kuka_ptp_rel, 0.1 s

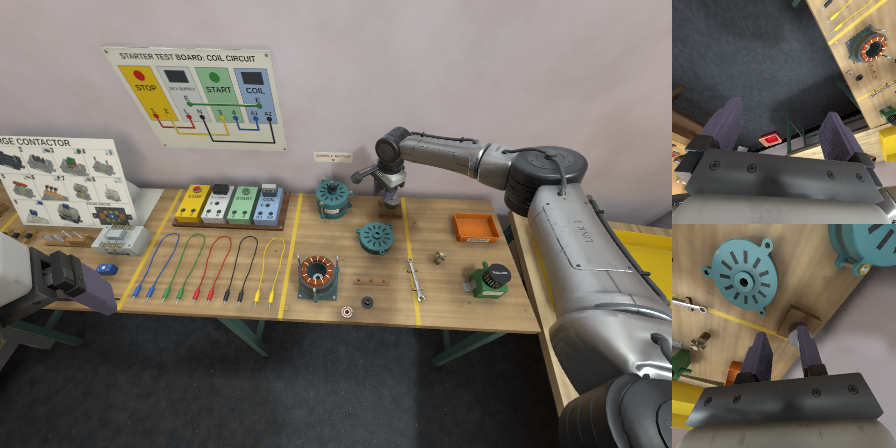R joints 78 57 -96 68 91 -72 -74, 576 -498 157, 0 1 -100, 100 -8 0, 34. L joints 111 38 -85 109 112 -101 74, 448 143 493, 0 0 -100, 0 -100 0, 94. Torso joints 422. Base. Camera 218 -44 762, 47 -35 -81, -60 -80 0

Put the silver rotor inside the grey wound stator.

R: PTP_REL {A1 -0.41, A2 -0.51, A3 0.78, A4 -4.03, A5 0.54, A6 -0.16, A7 0.11}
L: PTP_REL {A1 0.04, A2 -0.01, A3 0.01, A4 -0.02, A5 0.05, A6 -0.03, A7 0.00}
